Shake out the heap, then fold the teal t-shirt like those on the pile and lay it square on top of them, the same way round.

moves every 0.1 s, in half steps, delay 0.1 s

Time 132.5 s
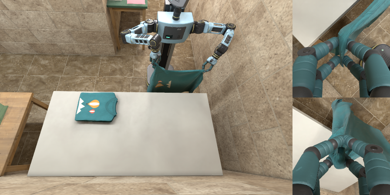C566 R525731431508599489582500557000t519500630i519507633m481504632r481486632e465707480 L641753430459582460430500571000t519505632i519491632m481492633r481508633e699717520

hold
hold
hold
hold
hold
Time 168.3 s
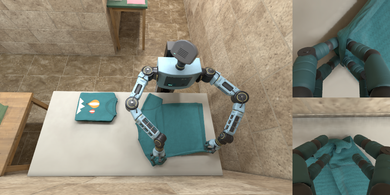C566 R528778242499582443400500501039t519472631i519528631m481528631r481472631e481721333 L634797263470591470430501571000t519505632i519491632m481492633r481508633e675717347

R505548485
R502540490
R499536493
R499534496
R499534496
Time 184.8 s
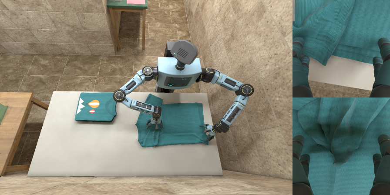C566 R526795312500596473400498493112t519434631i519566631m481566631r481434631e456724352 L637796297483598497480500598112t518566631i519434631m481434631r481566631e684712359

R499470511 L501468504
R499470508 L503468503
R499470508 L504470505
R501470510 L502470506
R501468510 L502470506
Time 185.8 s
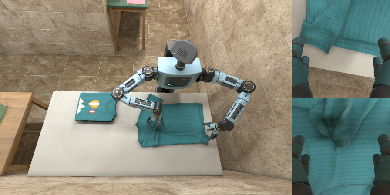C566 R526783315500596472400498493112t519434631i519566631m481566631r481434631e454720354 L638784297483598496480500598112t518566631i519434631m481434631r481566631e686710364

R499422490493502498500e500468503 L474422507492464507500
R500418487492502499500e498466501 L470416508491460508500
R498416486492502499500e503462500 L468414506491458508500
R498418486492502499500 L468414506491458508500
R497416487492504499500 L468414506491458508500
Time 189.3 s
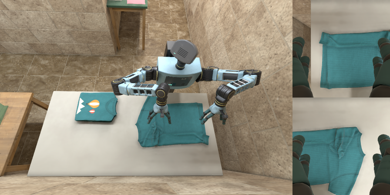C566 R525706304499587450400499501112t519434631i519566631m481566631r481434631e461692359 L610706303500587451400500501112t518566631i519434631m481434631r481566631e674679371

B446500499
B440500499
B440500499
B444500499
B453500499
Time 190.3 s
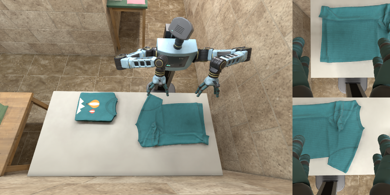C566 R524705348499586449400499502112t519434631i519566631m481566631r481434631e461692399 L609706346499587450400500502112t518566631i519434631m481434631r481566631e674679409

hold
hold
hold
hold
hold
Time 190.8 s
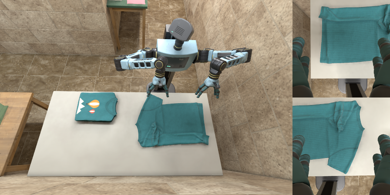C566 R524705347499586450400499502112t519434631i519566631m481566631r481434631e461692399 L609706346499587450400500502112t518566631i519434631m481434631r481566631e674679410

hold
hold
hold
R500520513503488503500t500504500i500495500m500495500r500505500 L508520509503510497500t500495500i500505500m500505500r500494500
R500542521505476506500t500512500i500488500m500488500r500512500 L516542513506522495500t500488500i500512500m500512500r500487500
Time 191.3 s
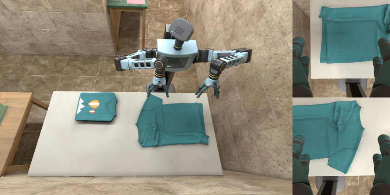C566 R524706347499586450400499501112t519434631i519566631m481566631r481434631e461692399 L609706345499587450400500502112t518566631i519434631m481434631r481566631e674679410

R502560527508466509500t500512500m500488500r500512500 L523560515509530492500t500488500i500512500m500511500r500488500
R502564530511464509500t500511500i500490500m500489500r500511500 L524564516509534492500t500489500i500511500m500511500r500488500
R503564531511464509500t500511500i500490500m500489500r500511500 L524564516511534491500t500489500i500511500m500511500r500488500
R502564533511464509500t500511500i500489500m500489500r500511500 L524564516509534489500t500488500i500511500m500511500r500488500
R502566533511462509500t500511500i500490500m500489500r500511500 L524564516509534489500t500489500i500511500m500510500r500488500
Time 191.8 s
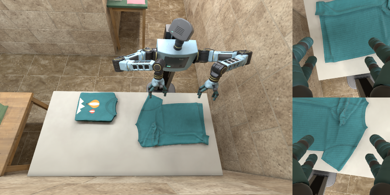C566 R525718352504589455403494478081t519453631i519550632m481549631r481451632e456699402 L614718348494590456403505523080t518547631i519451632m481451632r481548631e681688411

R502566533511462509500t500511500i500490500m500489500r500510500 L523566517511534491500t500489500i500511500m500510500r500488500
R502566530511462509500t500511500i500490500m500489500r500511500 L523566517509534492500t500488500i500511500m500511500r500488500
R502566530511462509500t500512500i500489500m500488500r500511500 L526566518511534491500t500488500i500511500m500511500r500488500e521534516
R502566530511462509500t500512500i500489500m500488500r500511500 L526566518511534491500t500488500i500511500m500511500r500488500e519530516
R502564533509464511500t500506500i500488500m500488500r500512500 L524564516511534491500t500494500i500512500m500512500r500495500
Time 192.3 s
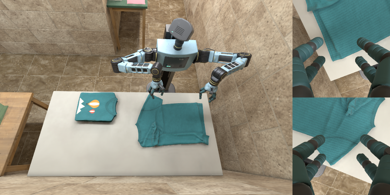C566 R526732358509593464413490453048t519471631i519535632m481532631r481467632e452705404 L619732351491593464412509547046t518529631i519467632m481466632r481530631e686696414

R502564533509464511500t500505499i500489499m500494499r500506499 L523564517511534491500t500495500i500506500m500506500r500494500
R503566531509464511500i500494499m500495499r500506499 L524564516508534491500i500506500m500506500
R502566530511462509500t500504499i500495499m500495499r500505499 L524564516508532491500t500495498i500506498m500506498r500493498
R502564530511462509500t500511497i500485495m500484495r500517495 L523566517509532489500t500490497i500516495m500516495r500484495
R502564530511462509500t500504499i500492498m500493498r500508498 L523566517511532491500t500501500i500501500m500502500r500499500
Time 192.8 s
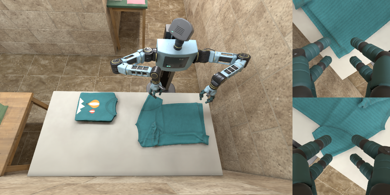C566 R526746364511596473429488431028t519479630i519523631m481521630r481478631e450710406 L624745354489596473426510567026t518520630i519478631m481478631r481521630e689702417

R502564530511464509500t500497501i500502501m500503501r500497501e497514503 L523566517511534491500r500504501
R503566531511464509500m500508503 L524564516511534491500r500507502
R503566531509462508500 L524564516509534489500
R503566531509462508500 L524564516508534491500
R503566531511462509500 L523566517509534492500m500499500
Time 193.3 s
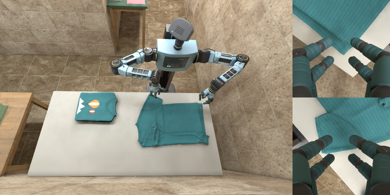C566 R527759371510598482451490414027t519478631i519521631m481521631r481479631e450714406 L629759357490598483445509583028t518522631i519478631m481479631r481521631e691707419

R502564530509464511500 L521566516511534491500
R502564530509464511500 L523566517511534491500
R502564530509464511500 L524566516509534489500
R503566531509462508500 L524564516508534491500
R502566533509462508500 L523564517508534491500
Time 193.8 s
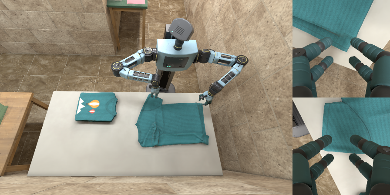C566 R527773377506599491476493403028t519478631i519522631m481522631r481478631e451718404 L634773360493599492468506594028t518522631i519478631m481478631r481522631e691711419

R502566533511462509500 L521564516509534489500
R503564531509462511500 L521564516511534491500
R503564529508466509500 L521564516509532492500
R503556521505476506500 L515556511506522495500
R500546513503486503500 L508546509
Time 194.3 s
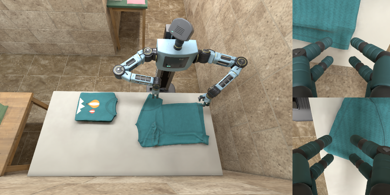C566 R528787383501600499502499400028t519478631i519522631m481522631r481478631e454724401 L638787363498600499491501600028t518522631i519478631m481478631r481522631e691713417

R500538506 L501538504500504497500
R498536504e505508496 L500534503
R498536501500500500500 L500534503
R498536501 L500534503
R498534501 L500536503
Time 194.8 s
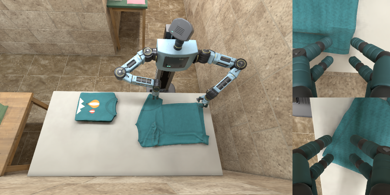C566 R528795384500600500506500400028t519478631i519522631m481522631r481478631e455726400 L639795364500600500494500600028t518522631i519478631m481478631r481522631e690715415

R500532503 L498534501
R500524503 L498524501
hold
hold
hold
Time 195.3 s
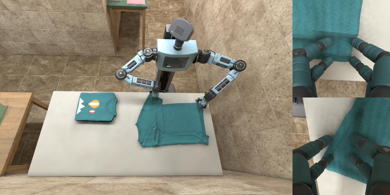C566 R528800384500600500506500400028t519478631i519522631m481522631r481478631e455728400 L639800364500600500494500600028t518522631i519478631m481478631r481522631e689716414

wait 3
R499498498 L500498500
hold
hold
L498498501
hold
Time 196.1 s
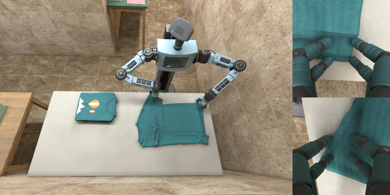C566 R528800383500600500506500400028t519478631i519522631m481522631r481478631e455728400 L639800364500600500494500600028t518522631i519478631m481478631r481522631e689716414

hold
R500504503 L498502501
R500508503 L498506501
R501510502 L500510503
R500510500 L500510503
hold
R498506501 L498506501
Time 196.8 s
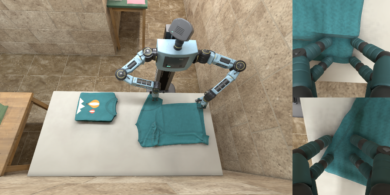C566 R528802383500600500506500400028t519478631i519522631m481521631r481478631e456729400 L639802364500600500494500600028t518522631i519478631m481478631r481522631e689716413

hold
R500504503
Rm500501500
Li500499500
L500502503
hold
Lt500499500
hold
R498502501t500504500i500496500m500496500r500504500 Lt500495500i500504500m500504500r500496500
R499502498 L500504500
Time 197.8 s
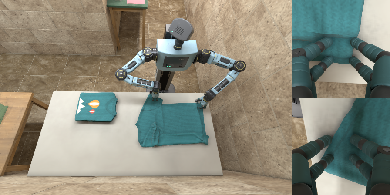C566 R528802383500600500506500400027t519478631i519522631m481522631r481478631e456729400 L639802364500600499494501600027t518521631i519478631m481478631r481522631e689716413

R500504497t500504500i500496500m500496500r500504500 L500504497t500495500i500504500m500505500r500496500
R499502496t500504500i500496500m500496500r500504500 L500504497t500495500i500504500m500504500r500496500
R499502496t500504500i500496500m500496500r500504500 L499502496t500495500i500504500m500504500r500496500
R499504496t500504500i500496500m500496500r500504500 L499502496t500495500i500504500m500504500r500496500
R500504494t500504500i500496500m500496500r500504500 L500504494t500495500i500504500m500504500r500496500
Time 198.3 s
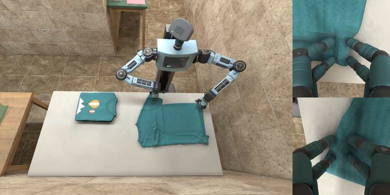C566 R528802382500600500506500400015t519485631i519516631m481516631r481484631e456729399 L639802363500600499494501600014t518513631i519484631m481484631r481516631e689716412

R500502494t500504500i500496500m500496500r500504500 Lt500495500i500504500m500504500r500496500
Rt500504500i500496500m500496500r500504500 L500502497t500495500i500504500r500496500
R499504496t500504500i500496500m500496500r500504500 L500502497t500495500i500498500m500498500r500495500
R500504497t500504500i500496500m500496500r500504500 L500504494t500495500m500497501r500495500
R500502497t500505500i500496500m500496500 Lt500495500r500495500
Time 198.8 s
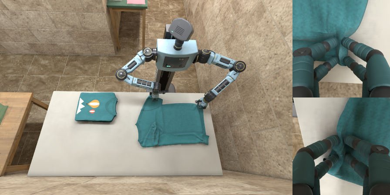C566 R528802381500600500506500400004t519491631i519511631m481511631r481489630e456729399 L639802362500600500494500600003t518506631i519487630m481487630r481510631e688716411

Rt500505500i500502500m500502500r500498500 Lt500495500r500495500
R500504500t500506499i500502500 Lt500496500i500499501r500495500
Rt500506499 L500502500i500499501r500494500
Rt500508496i500489495m500490496r500510496 Lt500500499r500494499
Rt500522485i500466479m500467480r500532480 Lt500490495i500513495m500513495r500487493
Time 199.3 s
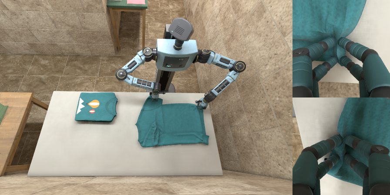C566 R528802381500600500506500400001t519495632i519513631m481511630r481489630e456729399 L639802361500600500494500600002t518502632i519484631m481485631r481505632e688716411

Rt500534471i500452456m500455458r500545458 Lt500475483i500536478m500536478r500466473
Rt500537466i500450447m500454449r500546450 Lt500465469i500549456m500548456r500456450
Lt500463465i500551449m500549449r500455443
Rm500454450 Lm500549449
Lr500455443
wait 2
R500494497 L502500499
R501484492 L503496497
R501476489 L502492496
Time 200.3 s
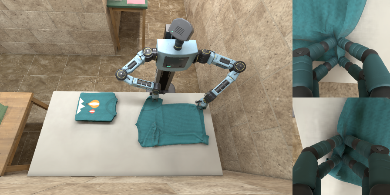C566 R528802380500600500506500400000t518496631i519511630m481508629r481493629e456729399 L639802361500600500494500600000t518501630i519485630m481487630r481502631e688716411

R501472486 L502490496
R501470486 L502488496
R501470486 L502486496
R500472487 L502486496
R500470484 L503486495
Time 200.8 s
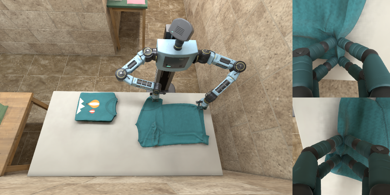C566 R528796377500600500506500400000t518496631i519511630m481508629r481493629e456726398 L639800360500600500494500600000t518501630i519485630m481487630r481502631e688715411

R500466479 L502488493
R501462473 L502486490
R501458467 L500486487
R501456465 L501484486
R501456465 L501486486
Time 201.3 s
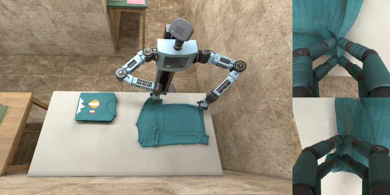C566 R529789372500600500506500400000t518496631i519511630m481508629r481493629e457723397 L640797357500600500494500600000t518501630i519485630m481487630r481502631e688715410

R503456463 L500486487
R501456465 L500486487
R503454463 L500484487
R501454465 L501484486
R503456463 L501484486
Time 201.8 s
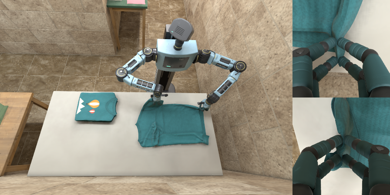C566 R529780364500600500506500400000t518496631i519511630m481508629r481493629e459720394 L640794354500600500494500600000t518501630i519485630m481487630r481502631e687714409

R503462461497500500500 L500486484
R502468456496502501500 L501488483
R501472452493500501500 L503490482
R501474449493500501500 L503490482
R501474449492500499500 L503490482
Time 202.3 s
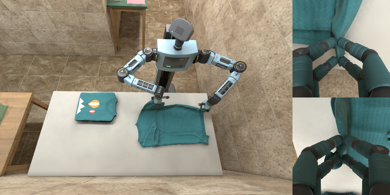C566 R530772355500600498506498400000t518496631i519511630m481508629r481493629e462717391 L641792351500600500494500600000t518501630i519485630m481487630r481502631e686713407

R504474449492500499500 L502490480
R502474451492500499500e517486486 L502490480
R502474451492500499500e521480485 L502490480
R502476451492500499500e521482485 L503490482
R502478451490500501500e520490486 L503490482
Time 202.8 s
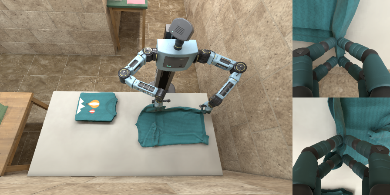C566 R530767344500600493506493400000t518496631i519511630m481508629r481493629e466714388 L641790346500600500494500600000t518501630i519485630m481487630r481502631e685712405

R502486451490500501500 L503494482
R502502453490500501500 L501500483
R501512455490500501500 L500504484
R502518456490500501500 L500504484
R502518456489500499500 L500506484
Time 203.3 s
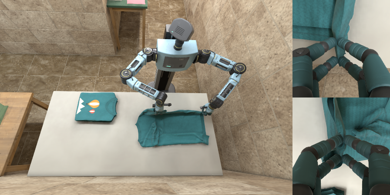C566 R531767333500599487506487401000t518496631i519511630m481508629r481493629e470714386 L642790342500600500494500600000t518501630i519485630m481487630r481502631e683712402

R502518456489500499500 L500506484
R502518456489500499500 L500506484
R502518456489500499500 L501506483
R502518456489500499500 L501506483
R500518457489500499500 L501506483
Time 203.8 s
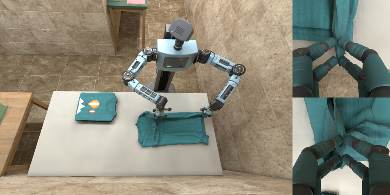C566 R531771323500598480506481402000t518496631i519511630m481508629r481493629e473716383 L642791338500600500494500600000t518501630i519485630m481487630r481502631e681713400

R502522459490500501500 L498506486
R501530462490500501500 L500508487
R501534465 L499510490
R501536465493500501500 L499510490
R500536466493500501500 L499510490
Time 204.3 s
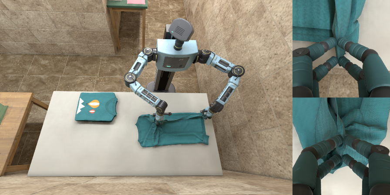C566 R532776315500597475506475403000t518496630i519511630m481508629r481493629e477719381 L642793335500600500494500600000t518501630i519485630m481487630r481502631e679713397

R503538466492500499500 L499510490
R500536466492500499500 L501512492
R501536465492500499500 L501512492
R500534469 L501510492
R500532476494500500500 L499508493
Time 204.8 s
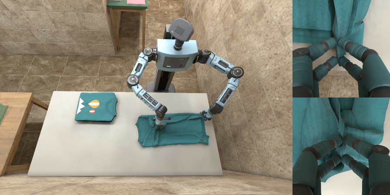C566 R532784307499596470506471405000t518496630i519511630m481508629r481493629e481723379 L642796333500600500494500600000t518501630i519485630m481487630r481502631e678714395

R500530479 L499508496
R500530482 L499510496e488500486
R502532480496500501500 L499510496
R500530479494500500500 L500510494
R500532479 L500508494
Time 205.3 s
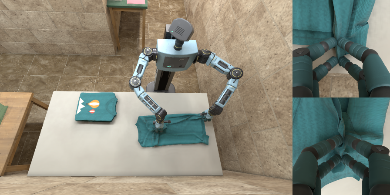C566 R533791302499595468506468405000t518496630i519511630m481508629r481493629e485726378 L642798331500600500494500600000t518501630i519485630m481487630r481502631e676714394

R500528482 L499508496
R500520487497500500500 L499506498
hold
hold
hold
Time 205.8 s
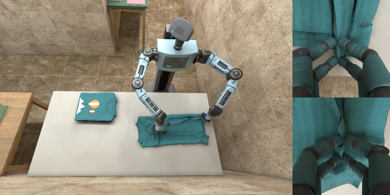C566 R533795298499594467506467406000t518496630i519511630m481508629r481493629e488728378 L642800330500600500494500600000t518501630i519485630m481487630r481502631e676715393

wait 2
R498496501t500535469i500451450m500455452r500544453 L498498501t500465467i500549452m500548452r500456446
R500494503t500521484i500463473m500467474r500532475 L498496501t500480483i500538473m500536473r500468470
R500492503t500494498i500494496m500497497r500501497 Lt500508498i500508495m500507496r500500495
R500492503t500478501i500516501m500518502r500480502 L498494501t500526501i500488501m500486501r500524501
Rt500476501i500520502m500522502r500477502 Lt500528502i500483502m500482502r500527501
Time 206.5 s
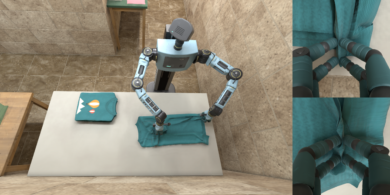C566 R533795298499594466506466406007t518488630i519511629m481510629r481489629e488728378 L642799330500600500494500600007t518511629i519487628m481488629r481508629e676715393

R498492501t500481501i500520502m500521502 L500494503m500481502r500524501
Rt500494501i500509501m500509501r500491501 Lt500507500i500492501m500492501r500511500
R497492503i500502500m500502500r500498500 L500496503t500499500i500498500r500502500
R498492504t500501500i500497500m500497500r500502500 L498496501t500498500i500502500m500502500r500498500
R498492501t500507498i500489498m500489498r500511498 Lt500493499i500512498m500512498r500489498
